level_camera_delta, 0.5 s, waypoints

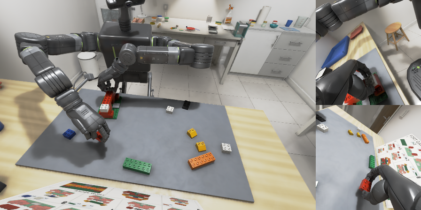R -190 453 323, 0 100 0, 87 0 -50, 27, tips 15 26 124, 23 68 125, 6 68 125, -10 43 56, -22 42 51. L -213 453 597, -1 100 0, 100 1 1, 26, tips 14 -26 124, 22 -67 125, 5 -67 124, -10 -43 56, -22 -42 51. Base. Camera 525, 4 68 74, 100 -5 0

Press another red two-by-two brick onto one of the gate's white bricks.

R500499499500500500485t500515496i499492498m500494498r500500500l500500500 L501495499500500500511t500508500i500493500m500493500r500501501l501500500 B500500500
